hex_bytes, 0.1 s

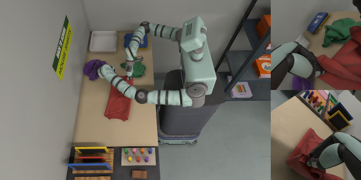R -52 1165 799, 1 100 4, -23 4 -97, 2, tips 12 27 105, 18 41 105, 3 42 106. L -180 1164 836, 0 100 4, -14 4 -99, 2, tips 13 -29 105, 18 -42 105, 5 -43 105. Base. Camera 2129, -1 86 52, 100 1 0

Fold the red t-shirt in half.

80E8D07C082581C7FCFFF8008008008008008008008008007EC8DB7B7831809803FFF800800800800800800800800800800800800
